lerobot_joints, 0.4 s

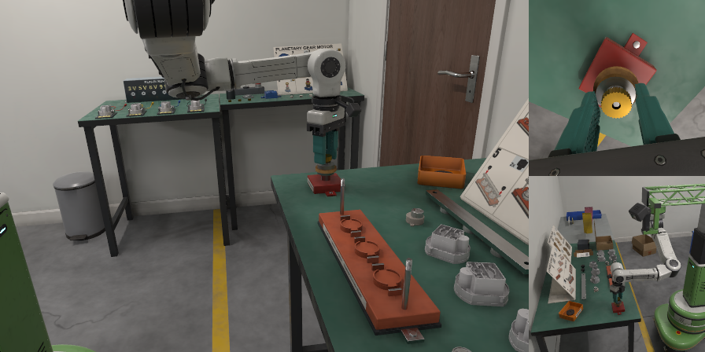R joints -100 66 90 99 -66 -93 -131, 640 319 85, 0 0 -100, -74 -67 0, 40. Torso joints 453. Base. Camera 408 -632 411, 7 93 -36, 99 -9 -4
{"j1.pos": -99.8, "j2.pos": 66.1, "j3.pos": 90.1, "j4.pos": 98.9, "j5.pos": -66.5, "j6.pos": -93.4, "j7.pos": -130.8, "grip.pos": 43, "t1.pos": 453.2, "forward.pos": 0.0, "left.pos": 0.0, "turn_left.pos": 0.0}

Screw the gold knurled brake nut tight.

{"j1.pos": -99.8, "j2.pos": 66.1, "j3.pos": 90.0, "j4.pos": 99.0, "j5.pos": -66.5, "j6.pos": -93.5, "j7.pos": -131.2, "grip.pos": 0, "t1.pos": 453.2, "forward.pos": 0.0, "left.pos": 0.0, "turn_left.pos": 0.0}
